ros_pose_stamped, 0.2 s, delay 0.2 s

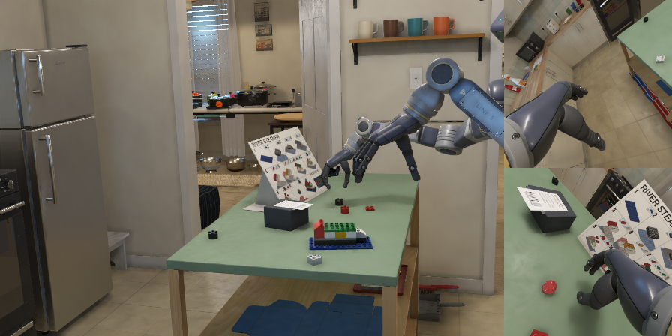R 589 -535 894, 0 1 -100, 99 11 0, 45, tips 15 17 124, 24 77 125, 6 77 125, -10 40 66, -21 39 59. L 413 377 1136, 0 0 -100, -100 0 0, 96, tips 15 12 123, 21 -106 124, 4 -106 125, -13 -107 122, -28 -104 102. Base. Camera 424 1656 1426, 21 -96 -20, -98 -21 -5
right_pose: {position: {x: 0.5888, y: -0.5351, z: 0.8937}, orientation: {x: -0.667, y: -0.745, z: -0.004, w: 0.004}}
right_gripper: {position: 0.0451}
right_thumb: {thumb_x: 0.0151, thumb_y: 0.0168, thumb_z: 0.1240}
right_index: {index_x: 0.0237, index_y: 0.0770, index_z: 0.1254}
right_middle: {middle_x: 0.0062, middle_y: 0.0768, middle_z: 0.1255}
right_ring: {ring_x: -0.0097, ring_y: 0.0403, ring_z: 0.0659}
right_little: {little_x: -0.0213, little_y: 0.0395, little_z: 0.0595}
left_pose: {position: {x: 0.4128, y: 0.3773, z: 1.1364}, orientation: {x: 0.707, y: -0.707, z: 0.000, w: 0.002}}
left_gripper: {position: 0.0960}
left_thumb: {thumb_x: 0.0151, thumb_y: 0.0120, thumb_z: 0.1231}
left_index: {index_x: 0.0211, index_y: -0.1057, index_z: 0.1242}
left_middle: {middle_x: 0.0040, middle_y: -0.1062, middle_z: 0.1253}
left_ring: {ring_x: -0.0125, ring_y: -0.1069, ring_z: 0.1215}
left_little: {little_x: -0.0281, little_y: -0.1044, little_z: 0.1022}
base: {forward: 0.0000, left: 0.0000, turn_left: 0.000}

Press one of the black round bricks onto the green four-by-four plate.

right_pose: {position: {x: 0.5855, y: -0.5949, z: 0.8507}, orientation: {x: -0.767, y: -0.642, z: -0.004, w: -0.001}}
right_gripper: {position: 0.0457}
right_thumb: {thumb_x: 0.0152, thumb_y: 0.0166, thumb_z: 0.1240}
right_index: {index_x: 0.0237, index_y: 0.0772, index_z: 0.1254}
right_middle: {middle_x: 0.0062, middle_y: 0.0770, middle_z: 0.1246}
right_ring: {ring_x: -0.0105, ring_y: 0.0402, ring_z: 0.0661}
right_little: {little_x: -0.0209, little_y: 0.0397, little_z: 0.0598}
left_pose: {position: {x: 0.4129, y: 0.3774, z: 1.1362}, orientation: {x: 0.707, y: -0.707, z: 0.000, w: 0.002}}
base: {forward: 0.0001, left: -0.0001, turn_left: 0.000}
